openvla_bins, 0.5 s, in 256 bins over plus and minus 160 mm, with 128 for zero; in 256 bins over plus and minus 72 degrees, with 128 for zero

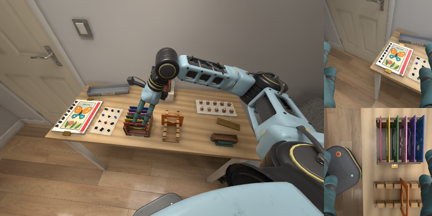R -76 2 497, -41 56 72, 11 -75 65, 112, tips 19 -66 131, 19 66 131, -19 66 131, -19 -66 131. L -515 49 190, -34 -42 84, 93 -28 23, 112, tips 19 66 131, 19 -66 131, -19 -66 131, -19 66 131. Base. Head -24 49. Camera 1420, 0 -66 -75

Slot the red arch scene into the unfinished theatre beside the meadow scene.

142 127 124 128 128 128 255 128 128 128 128 128 128 128 128 128 128 128 128 128 128 128 128 128 128 255 128 128 128 128 128 128 128 128 128 128 128 128 128 128 128 128 128
